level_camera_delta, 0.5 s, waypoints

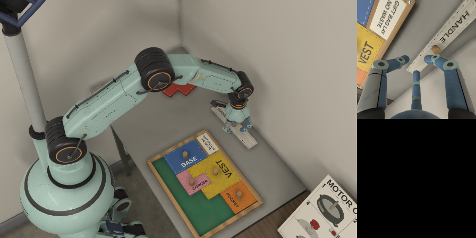R 162 1349 914, 0 100 0, 76 0 65, 37, tips 0 -26 147, 23 14 147, -23 13 147. Base. Camera 1425, -4 81 58, 100 4 0

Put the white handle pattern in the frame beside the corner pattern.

R501516557501526499501t500500500i500500499m500500500
